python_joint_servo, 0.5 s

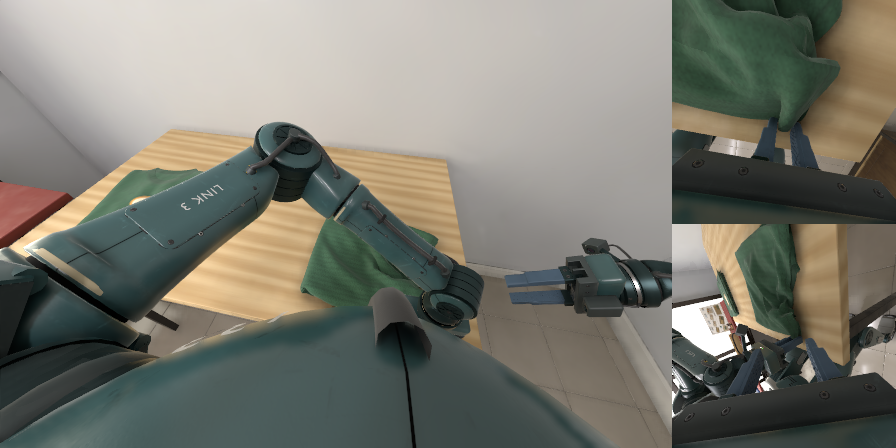R joints -10 68 2 110 -59 76 -170, 341 -271 138, 0 82 -57, 0 -57 -82, 59. L joints 85 -14 -116 94 82 -65 111, 271 -127 15, 1 -1 -100, 1 -100 1, 19. Torso joints 407. Base. Head 12 50. Camera 105 16 530, 63 13 -77, 21 -98 0
right.servo_j([-0.168, 1.182, 0.037, 1.920, -1.034, 1.321, -2.962])
right.gripper.move(0.059)
left.servo_j([1.488, -0.238, -2.023, 1.641, 1.438, -1.137, 1.942])
left.gripper.move(0.019)
torso.move(0.407)
base.move(0.000, 0.000, 0.000)
head.move(0.210, 0.872)

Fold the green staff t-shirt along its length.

left.gripper.move(0.011)
head.move(0.208, 0.869)
